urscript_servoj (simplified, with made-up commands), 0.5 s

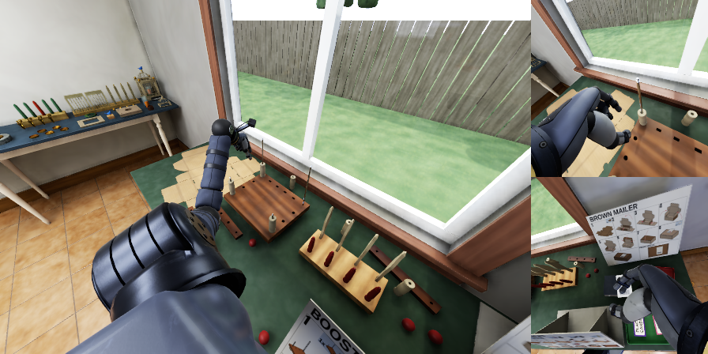R joints 103 103 -91 111 116 -76 44, 375 -398 349, -20 73 -65, 85 -20 -49, 28, tips 15 25 124, 23 68 125, 7 68 126, -10 41 66, -21 39 60. L joints 17 37 42 91 25 -86 23, 475 652 230, 31 -19 -93, -56 -83 -2, 25, tips 15 -19 124, 16 -75 125, 6 -43 74, -10 -40 66, -22 -39 60. Torso joints 728. Base. Head 52 41. Camera 103 66 688, 47 59 -66, 78 -62 0
right: servoj([1.7969, 1.8063, -1.5936, 1.9382, 2.0322, -1.3270, 0.7713])
right: rq_move(182)
right: set_thumb([0.015, 0.025, 0.124])
right: set_index([0.023, 0.068, 0.125])
right: set_middle([0.007, 0.068, 0.126])
right: set_ring([-0.010, 0.041, 0.066])
right: set_little([-0.021, 0.039, 0.060])
left: servoj([0.2963, 0.6436, 0.7410, 1.5894, 0.4280, -1.4946, 0.3996])
left: rq_move(189)
left: set_thumb([0.015, -0.019, 0.124])
left: set_index([0.016, -0.075, 0.125])
left: set_middle([0.006, -0.043, 0.074])
left: set_ring([-0.010, -0.040, 0.066])
left: set_little([-0.022, -0.039, 0.060])
set_torso([0.728])
set_base([0.000, 0.000, 0.0000])
set_head([0.9007, 0.7150])

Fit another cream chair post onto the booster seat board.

right: servoj([1.7960, 1.8032, -1.5937, 1.9397, 2.0308, -1.3238, 0.7752])
right: rq_move(183)
right: set_little([-0.021, 0.039, 0.059])
left: servoj([0.2935, 0.6452, 0.7461, 1.5869, 0.4312, -1.4936, 0.3953])
left: rq_move(188)
left: set_middle([0.006, -0.044, 0.074])
left: set_little([-0.021, -0.039, 0.059])
set_base([0.000, 0.000, 0.1204])
set_head([0.8979, 0.7150])
